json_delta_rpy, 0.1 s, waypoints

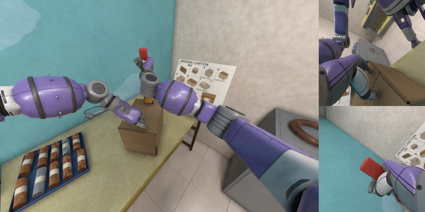R 679 -7 446, 78 62 9, 60 -78 16, 0, tips 16 48 118, 24 23 95, 6 36 75, -9 29 71. L 461 18 206, 33 -28 -90, 63 78 -1, 35, tips 12 -13 123, 14 -82 125, 6 -44 72, -10 -41 65. Base. Camera 101 -16 578, 78 -15 -60, -19 -98 0

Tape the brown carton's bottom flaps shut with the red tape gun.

{"right": {"position": {"x": -6.5, "y": 3.0, "z": -3.0}, "rotation": {"roll": 0.6, "pitch": 1.0, "yaw": 0.0}, "thumb": {"thumb_x": 19.2, "thumb_y": 18.0, "thumb_z": -9.9}, "index": {"index_x": 0.4, "index_y": -5.9, "index_z": -9.8}, "middle": {"middle_x": 0.4, "middle_y": -2.5, "middle_z": -5.9}, "ring": {"ring_x": -0.4, "ring_y": 0.0, "ring_z": -3.8}}, "left": {"position": {"x": 0.1, "y": 1.3, "z": -8.6}, "rotation": {"roll": 0.6, "pitch": 0.4, "yaw": -0.1}, "grip": 0.43, "thumb": {"thumb_x": 3.4, "thumb_y": 3.4, "thumb_z": 1.1}, "index": {"index_x": 1.5, "index_y": -2.5, "index_z": 0.4}, "middle": {"middle_x": 0.0, "middle_y": 0.0, "middle_z": 0.1}, "ring": {"ring_x": 0.0, "ring_y": -0.4, "ring_z": -1.3}}, "base": {"forward": -0.5, "left": -0.4, "turn_left": 0.0}}
